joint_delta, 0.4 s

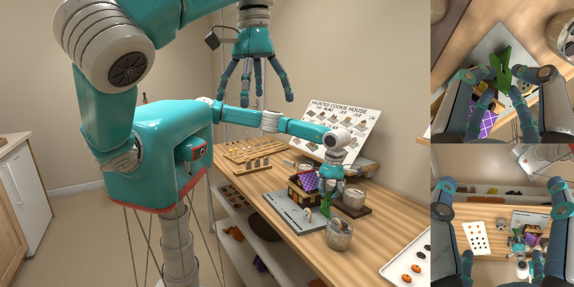R joints 131 62 -82 88 -48 110 151, 372 -194 531, 0 0 -100, 0 100 0, 126, tips 0 -73 123, 72 0 123, 0 72 123, -72 0 123. L joints 76 28 -63 54 -102 89 -12, 587 162 121, -1 -1 -100, 61 -79 0, 36, tips 0 24 123, 19 0 125, 0 -25 123, -18 0 125. Torso joints 468. Base. Camera 469 -662 598, -35 88 -33, 93 35 -5

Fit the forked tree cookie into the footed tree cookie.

L497498498498498495499501t500500500i496500498m500500500r505500498
